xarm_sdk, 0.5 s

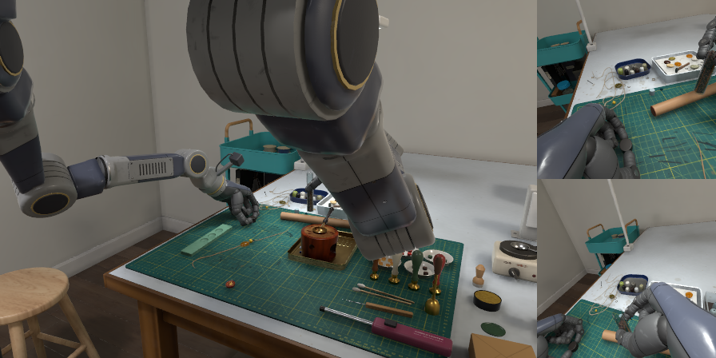R 682 10 109, -10 73 -67, 99 14 0, 3, tips 15 35 124, 16 61 126, 7 45 63, -10 44 56, -22 42 51. L 639 150 0, 6 -46 -88, -99 -14 0, 8, tips 18 -29 107, 19 -61 108, 6 -43 74, -10 -40 66, -21 -39 60. Camera -166 -333 401, 84 46 -29, 48 -88 0
right.set_servo_cartesian([682.0, 9.9, 109.5, -179.9, -47.9, 97.8])
right.set_gripper_position(25)
right.move_thumb(14.6, 35.1, 124.2)
right.move_index(16.2, 60.9, 125.6)
right.move_middle(6.7, 44.8, 62.8)
right.move_ring(-9.9, 43.6, 55.8)
right.move_little(-21.9, 41.7, 51.3)
left.set_servo_cartesian([638.9, 149.7, -0.1, 179.9, -27.9, -81.8])
left.set_gripper_position(70)
left.move_thumb(17.8, -29.2, 106.9)
left.move_index(18.5, -60.9, 108.5)
left.move_middle(6.5, -43.4, 73.9)
left.move_ring(-10.2, -40.1, 66.1)
left.move_little(-21.4, -39.4, 59.5)

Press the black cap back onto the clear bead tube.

right.set_servo_cartesian([682.1, 10.1, 109.4, -179.9, -47.9, 97.8])
right.set_gripper_position(0)
right.move_thumb(16.1, 45.8, 121.1)
right.move_index(17.7, 49.9, 122.3)
right.move_middle(6.7, 44.8, 63.2)
right.move_ring(-9.7, 43.0, 56.0)
right.move_little(-21.2, 40.9, 51.1)
left.set_servo_cartesian([638.9, 149.3, 3.5, 179.9, -27.9, -81.8])
left.set_gripper_position(49)
left.move_thumb(17.8, -30.4, 105.0)
left.move_index(18.3, -59.0, 106.7)
left.move_middle(6.5, -43.5, 68.6)
left.move_ring(-10.2, -40.0, 60.8)
left.move_little(-20.4, -39.4, 56.0)
